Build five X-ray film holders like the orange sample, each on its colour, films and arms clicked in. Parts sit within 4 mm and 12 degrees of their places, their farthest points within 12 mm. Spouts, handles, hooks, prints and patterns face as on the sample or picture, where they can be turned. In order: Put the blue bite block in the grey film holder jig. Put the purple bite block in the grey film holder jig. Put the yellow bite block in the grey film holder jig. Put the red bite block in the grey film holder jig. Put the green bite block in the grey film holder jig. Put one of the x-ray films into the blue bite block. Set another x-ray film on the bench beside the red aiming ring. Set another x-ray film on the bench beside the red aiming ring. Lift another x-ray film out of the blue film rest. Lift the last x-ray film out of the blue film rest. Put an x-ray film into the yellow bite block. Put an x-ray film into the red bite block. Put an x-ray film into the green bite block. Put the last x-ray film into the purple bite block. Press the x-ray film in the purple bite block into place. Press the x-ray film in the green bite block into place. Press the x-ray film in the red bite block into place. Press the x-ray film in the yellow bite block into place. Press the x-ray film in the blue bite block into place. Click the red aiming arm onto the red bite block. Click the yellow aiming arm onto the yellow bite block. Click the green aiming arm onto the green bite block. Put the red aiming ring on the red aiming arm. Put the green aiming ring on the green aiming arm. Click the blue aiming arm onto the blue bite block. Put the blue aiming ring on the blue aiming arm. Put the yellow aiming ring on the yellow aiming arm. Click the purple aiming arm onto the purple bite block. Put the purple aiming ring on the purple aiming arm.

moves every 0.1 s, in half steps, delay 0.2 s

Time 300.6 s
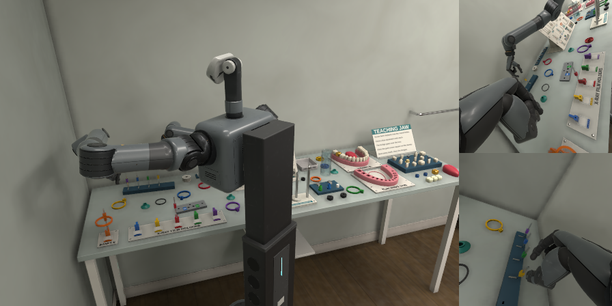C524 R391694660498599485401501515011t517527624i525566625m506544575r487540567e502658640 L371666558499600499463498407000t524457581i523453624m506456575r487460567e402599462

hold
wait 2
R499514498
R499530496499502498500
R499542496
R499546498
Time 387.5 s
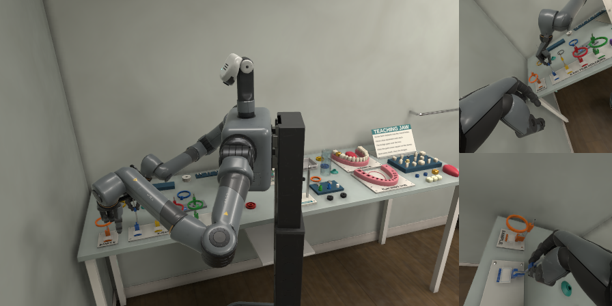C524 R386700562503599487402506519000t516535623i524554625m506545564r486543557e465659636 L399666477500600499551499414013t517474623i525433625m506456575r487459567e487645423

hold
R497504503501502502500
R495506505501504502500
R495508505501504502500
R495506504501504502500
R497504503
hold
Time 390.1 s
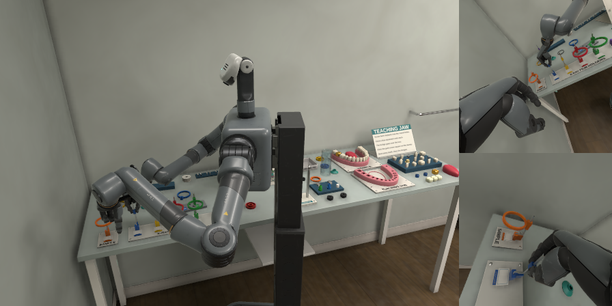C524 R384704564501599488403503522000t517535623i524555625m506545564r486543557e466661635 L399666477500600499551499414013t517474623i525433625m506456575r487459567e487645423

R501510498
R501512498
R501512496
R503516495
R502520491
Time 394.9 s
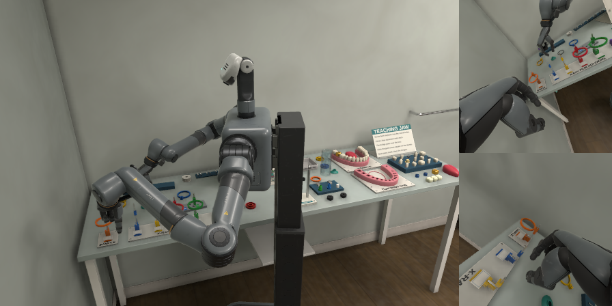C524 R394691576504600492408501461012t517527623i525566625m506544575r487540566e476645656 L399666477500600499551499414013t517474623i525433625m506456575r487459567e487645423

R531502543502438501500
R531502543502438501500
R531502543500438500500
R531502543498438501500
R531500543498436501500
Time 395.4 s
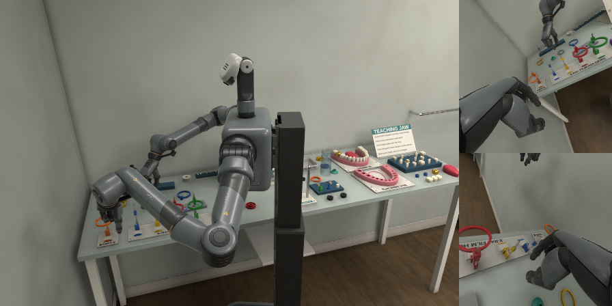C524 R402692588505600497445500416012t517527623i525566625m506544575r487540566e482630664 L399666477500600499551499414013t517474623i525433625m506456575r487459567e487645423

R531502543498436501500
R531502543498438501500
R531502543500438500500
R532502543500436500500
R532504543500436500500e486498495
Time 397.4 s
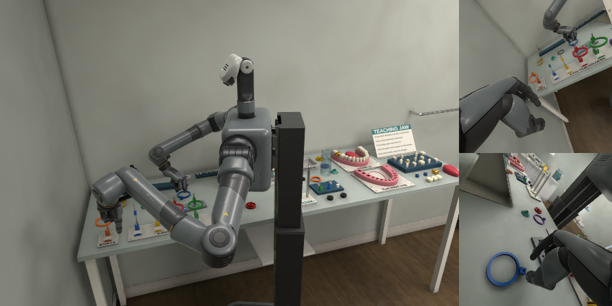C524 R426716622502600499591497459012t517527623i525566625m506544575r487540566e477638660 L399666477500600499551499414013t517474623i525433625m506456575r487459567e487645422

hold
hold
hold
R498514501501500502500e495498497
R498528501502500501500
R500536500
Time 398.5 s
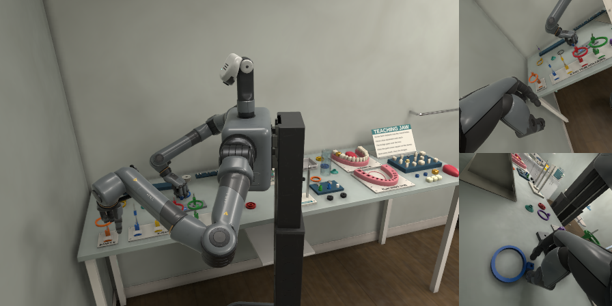C524 R426724622502600500591498459012t517527623i525566625m506544575r487540566e476641658 L399666477500600499551499414013t517474623i525433625m506456575r487459567e487644423

hold
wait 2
Rt500505500i499494500
hold
Ri499494500
Rt500504500i499494499
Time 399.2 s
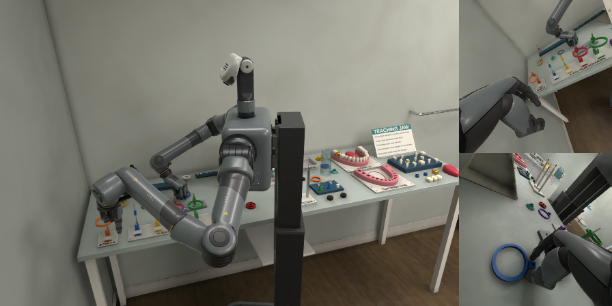C524 R426726622502600500591498459008t517529623i525563625m506544575r487540566e476642657 L399666477500600499551499414013t517474623i525433625m506456575r487459567e487644423

Rt500504500i499494500
Rt500504500i499494500
Rt501509497i499491496m500500499r500500499
Rt503519493i499481490m500500497r500500497
Rt504528488i498474485
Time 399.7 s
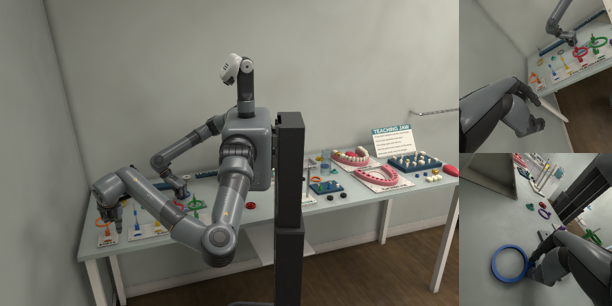C524 R426726622502600500591498459002t516532624i524557626m506544575r487540566e476642657 L399666477500600499551499414013t517474623i525433625m506456575r487459567e487644423

Rt505526489m500500497r500500497
Rt506526489i498474486m500500497r500500497
Rt508525490m500500497
Rm500500497r500500497
hold
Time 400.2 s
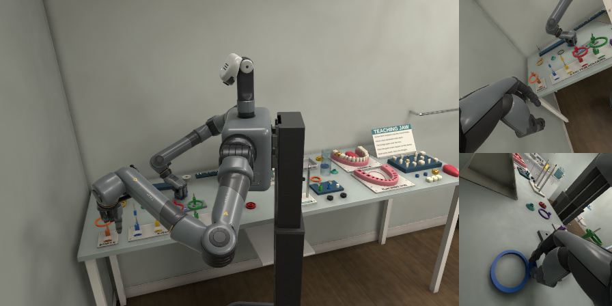C524 R426726622502600500591498459000t512536622i524555624m506544571r487541562e476642657 L399666477500600499551499414013t517474623i525433625m506456575r487459567e487644423

Rt510525490m500500497r500500497
R500492500
R502478499
R500460500500502500500t510525490m500500497r500501499
R497444497500506500500
R493428489500514500500
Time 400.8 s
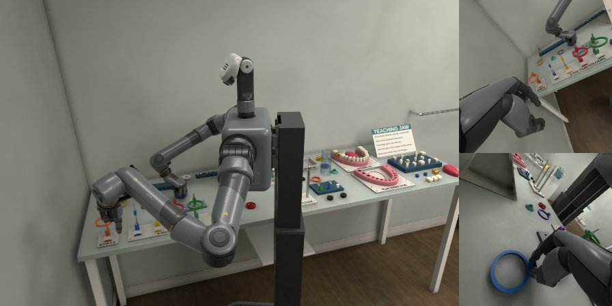C524 R426724622502600500591498459000t513535622i524555624m506544566r487541558e476641658 L399666477500600499551499414013t517474623i525433625m506456575r487459567e487644423

R489414482500526500500t510525489i498474486m500501499r500501499
R482404474500540500500
R476398465499552498500e511456518
R473404462499560498500e511456516
R471422460499564498500
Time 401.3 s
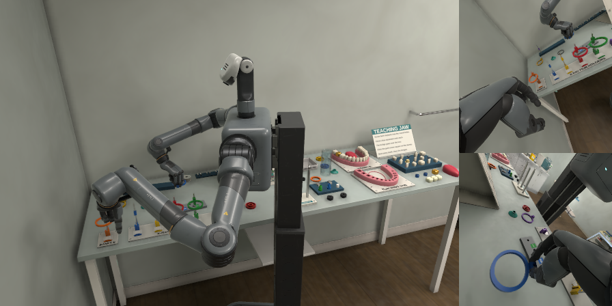C524 R424703619501600500581499442000t513535622i524555624m506545564r487542557e479633662 L399666477500600499551499414013t517474623i525433625m506456575r487459567e487644423

R471446460498564499500t511525490r500501500
R471470460498564499500
R471486460500564500500
R471496460500562500500
R471502460498562501500
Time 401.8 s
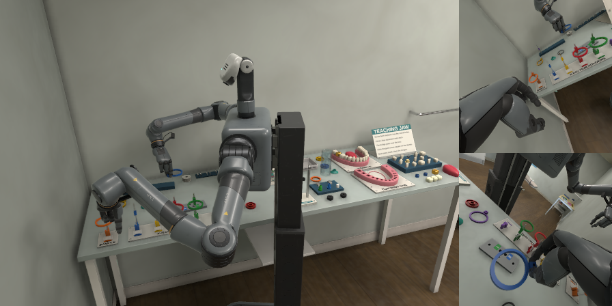C524 R416684608502600499536498407000t515535622i524556624m506545564r486543557e482625666 L399666477500600499551499414013t517474623i525433625m506456575r487459567e487645423

R471504460498564501500e514490506 L500500500
R471502460500564500500e510486506
R471502460500564500500
R472504460501564502500
R472502460501562502500
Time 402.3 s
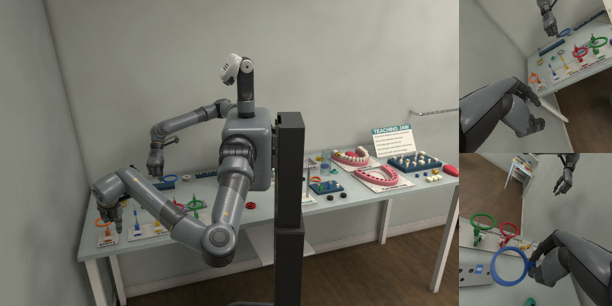C524 R408684597502600497477498403000t516534623i524556624m506545564r486543557e485622667 L399666477500600499551499414013t517474623i525433625m506456575r487459567e487644423

R472502458499562502500
R472502458499564502500
R472502458499564502500
R472502458499564502500
R470502458501564502500
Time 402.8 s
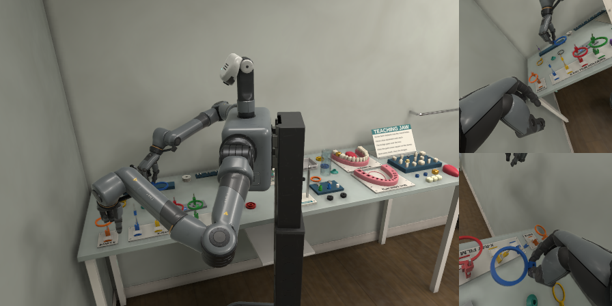C524 R400684586500600496426497433000t516534623i524556624m506545564r486543557e483627666 L399666477500600499551499414013t517474623i525433625m506456575r487459567e487644423

R470502458501564502500
R472502458501564502500
R472502458500564500500
R472506458500560500500
R472514460502558501500e444536422
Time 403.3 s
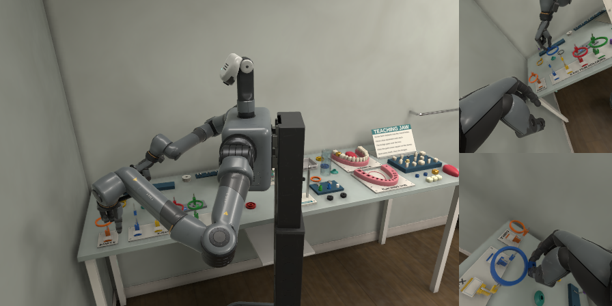C524 R392684575497600495401496486000t516534623i524556624m506545564r486543557e472644654 L399666477500600499551499414013t517474623i525433625m506456575r487459567e487644423

R479518468502548501500e454526432
R485518477501534502500e472518452
R492518488500520500500
R496512493500512500500
R496508495500508500500
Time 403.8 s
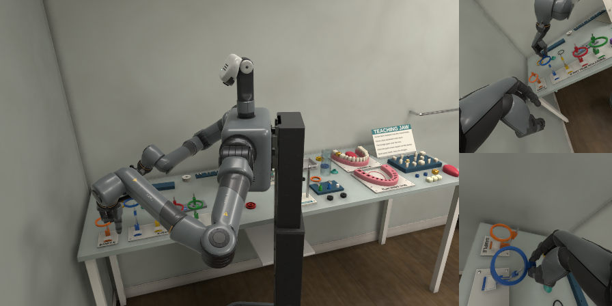C524 R386687565495600496406497533000t516534623i524556624m506545564r486543557e460653636 L399666477500600499551499414013t517474623i525433625m506456575r487459567e487645422

Rt509527489
R499502498500502500500
R500502500
hold
hold
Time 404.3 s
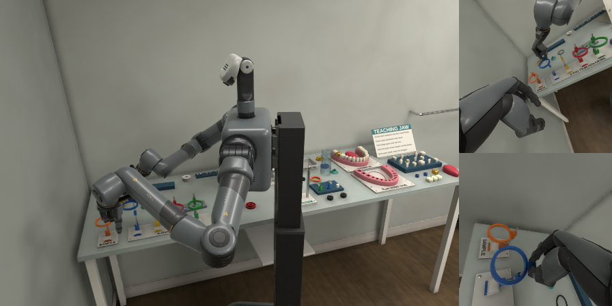C524 R385689564495600496408497540000t516534623i524556625m506545564r486543557e459655633 L399666477500600499551499414013t517474623i525433625m506456575r487459567e487645423

hold
hold
R501504502499482498500
R499508502499464498500
R499512504499460498500
R501512502499468496500
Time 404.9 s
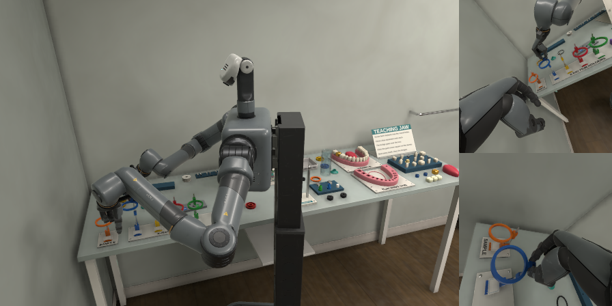C524 R385690564496600496406497535000t517534623i524556625m506545564r486543557e459654634 L399666477500600499551499414013t517474623i525433625m506456575r487459567e487645423

R500512500499482498500
R500512500
R500512500
R500510500
hold
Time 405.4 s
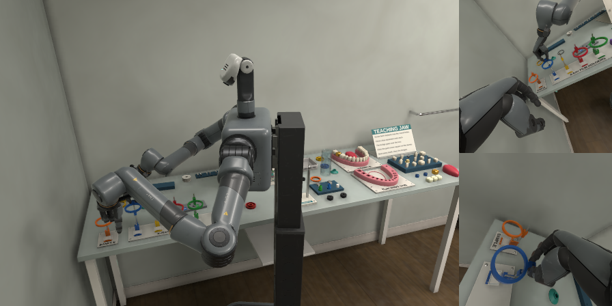C524 R385693565498600496401499512000t517534623i524556625m506545564r486543557e462653639 L399666477500600499551499414013t517474623i525433625m506456575r487459567e487645423

hold
hold
hold
hold
R500510500
R500520500500498500500
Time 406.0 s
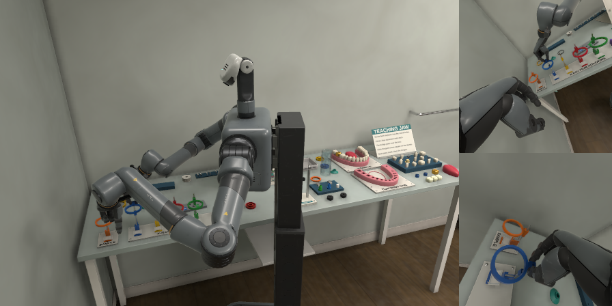C524 R385694565498600495401499513000t517534623i524556625m506545564r486543557e462653639 L399666477500600499551499414013t517474623i525433625m506456575r487459567e487645423

R500526500
R500530500499498498500
R500530500
R500526500e502502499
R500520500
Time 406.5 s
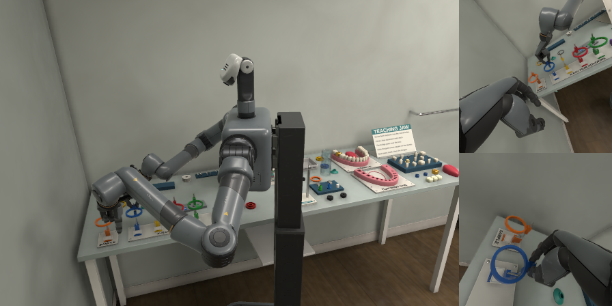C524 R385699564499600495401499511000t517534623i524556625m506545564r486543557e463655639 L399666477500600499551499414013t517474623i525433625m506456575r487459567e487645423

R500516500
hold
R502508499
R501506498
R501502498
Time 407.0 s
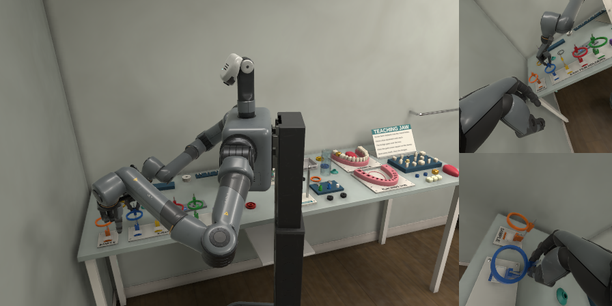C524 R385702564499600495401499511000t517534623i524556624m506545564r486543557e463655638 L399666477500600499551499414013t517474623i525433625m506456575r487459567e487645423

R501502498
hold
R501502498
hold
hold
hold
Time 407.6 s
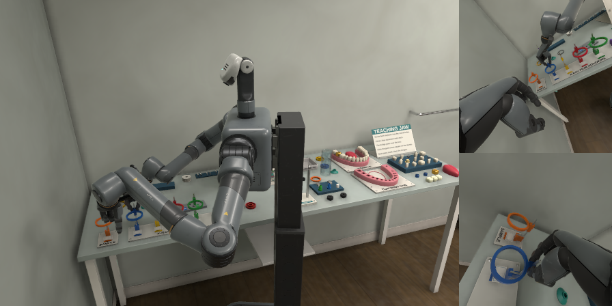C524 R385702564499600495401499511000t517534623i524556625m506545564r486543557e463655638 L399666477500600499551499414013t517474623i525433625m506456575r487459567e487645423

Rt504514495i499486494
Rt501500500i500499500
Rt500499500i500501500
Rt500498500i500501500
Ri500502500
Rt500498500i500502500
Rt501493500i501509500m500499504r500498504
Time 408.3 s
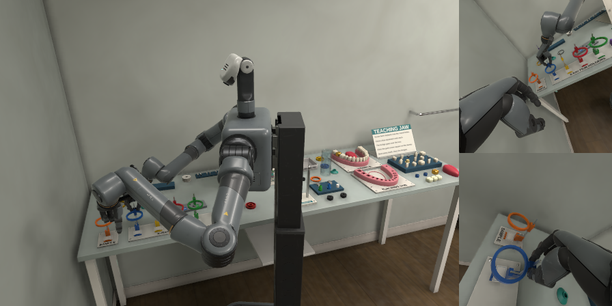C524 R385702564499600495401500511003t516532623i524558625m506545564r486543557e463655638 L399666477500600499551499414013t517474623i525433625m506456575r487459567e487645423

Rm500500506r500498506
Rt501496500i501506500m500500506r500498507
Rm500500506r500499505
Rm500500505r500499504
Rm500499504
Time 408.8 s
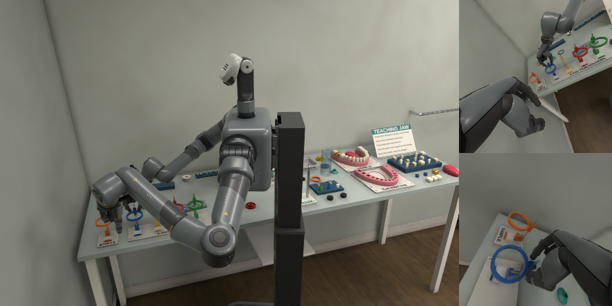C524 R385702564499600495401500511014t517525623i525567625m506544569r487541563e463656638 L399666477500600499551499414013t517474623i525433625m506456575r487459567e487645422

hold
Rr500500501
Rm500500501
R500484500
R500456500
R498446507
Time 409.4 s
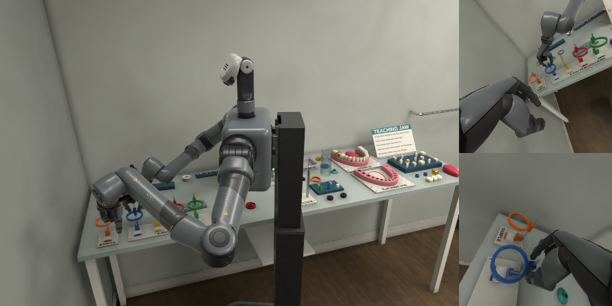C524 R385702564499600495401500511013t517526623i525567625m506543575r487540567e463656638 L399666477500600499551499414013t517474623i525433625m506456575r487459567e487645423

R494458514501504502500
R484480531502510499500
R471494554502516499500e502486514
R459512578502520499500e507488519
R448528597502526501500e511494518
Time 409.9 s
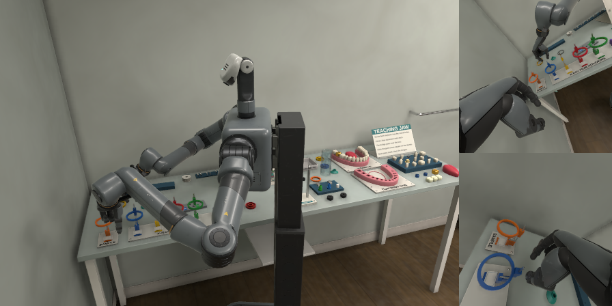C524 R382692569499600496401499516013t517526623i525567625m506544575r487540567e462653640 L399666477500600499551499414013t517474623i525433625m506456575r487459567e487645423

R444538605501530502500e509498510
R443540609502532501500e505500505
R441540609502532501500e498500499
R440540608502532501500e492500492
R443540603502530501500e486500485
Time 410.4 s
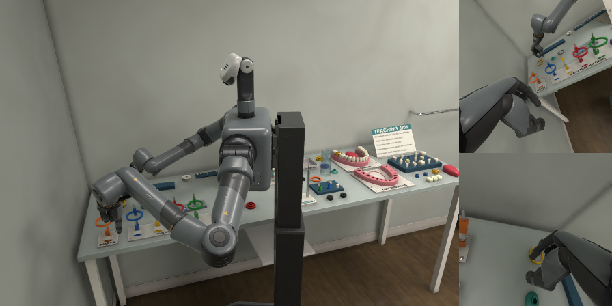C524 R368701596498600498409499541013t517526623i525567625m506544575r487540567e464651643 L399666477500600499551499414013t517474623i525433625m506456575r487459567e487644423

R448542597502528501500
R458540576502522501500
R474530549502514501500
R485520527502508501500
R492514515500506500500
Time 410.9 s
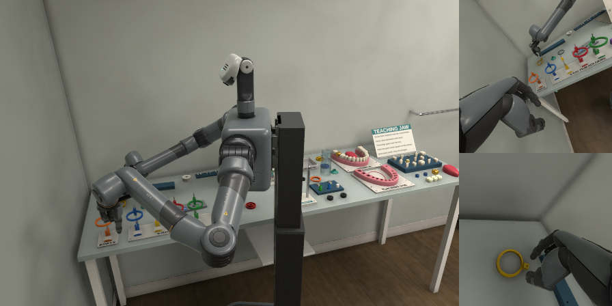C524 R354712621497600500422498562013t517526623i525567625m506544575r487540567e460651639 L399666478500600499551499414013t517474623i525433625m506456575r487459567e487645423

R494508510500504500500
R496504507
hold
hold
R500500500
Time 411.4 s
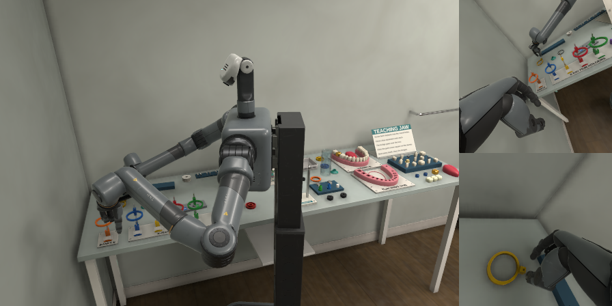C524 R352715625498600500424498565013t517526623i525567625m506544575r487540567e458652636 L399666477500600499551499414013t517474623i525433625m506456575r487459567e487645422

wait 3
R500514500
R500528500
R499538498501500502500
R498540501
R500534500
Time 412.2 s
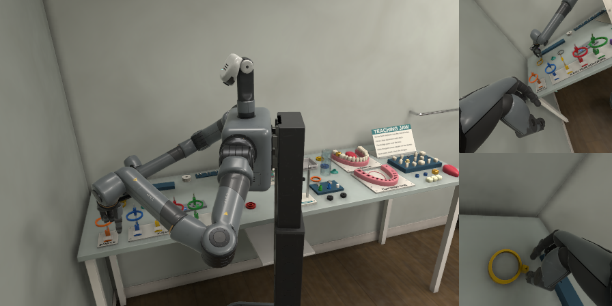C524 R352719624497600500424498565013t517526623i525567625m506544575r487540567e458653635 L399666477500600499551499414013t517474623i525433625m506456575r487459567e487645423

R500520500
R500510500
hold
hold
hold
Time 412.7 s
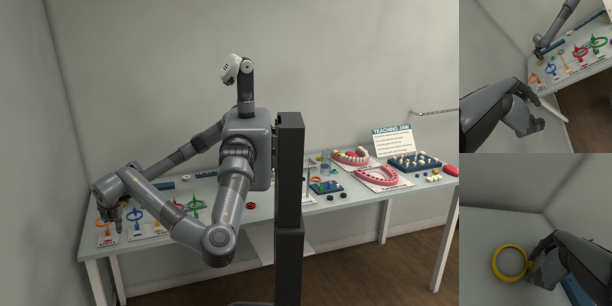C524 R352725625497600501424497565013t517526623i525567625m506544575r487540567e458655631 L399666477500600499551499414013t517474623i525433625m506456575r487459567e487645423

hold
Rt500504500i500495500
hold
Ri500495500
Rt500503501i500494500
Ri500495500
Rt500503500i500494500
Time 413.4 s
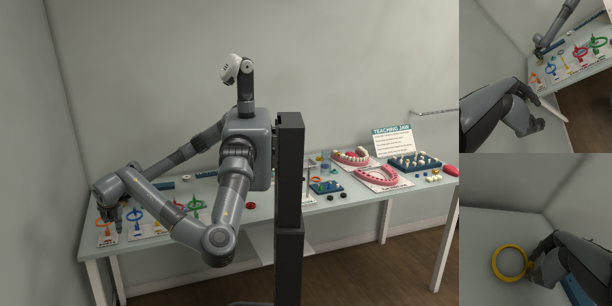C524 R352725625497600501424497565007t517529623i525562625m506544575r487540567e458655631 L399666477500600499551499414013t517474623i525433625m506456575r487459567e487645423

Rt499506500i499494500
Rt500502500i500496500
Rt501511496i499489495m500500499r500500499
Rt503521492i498479489m500500497r500500497
Rt504530487i498473484
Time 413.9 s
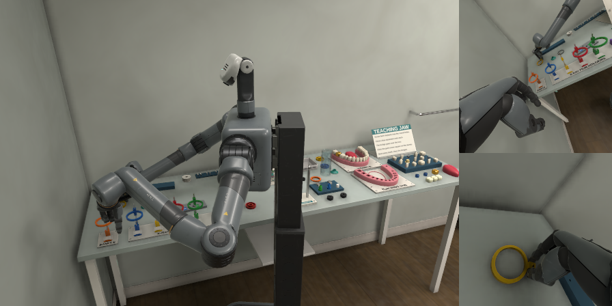C524 R352725625497600501424497565002t516531624i524556626m506544575r487540567e458655631 L399666477500600499551499414013t517474623i525433625m506456575r487459567e487645423

Rt505528489i498474486m500500497r500500497
Rt507528489m500500497r500500497
Rt510527489m500500497r500500497
Rm500500497r500500497
hold
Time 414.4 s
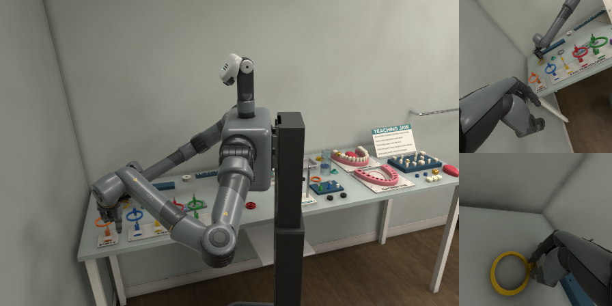C524 R352725625497600501424497565000t512535623i524554624m506544570r487540562e458655631 L399666477500600499551499414013t517474623i525433625m506456575r487459567e487645423

Ri498474485m500500497r500501497
R500492500
R500478500
R502460499t511527489i498474486m500500497r500501498e501484520
R505444496e504478528
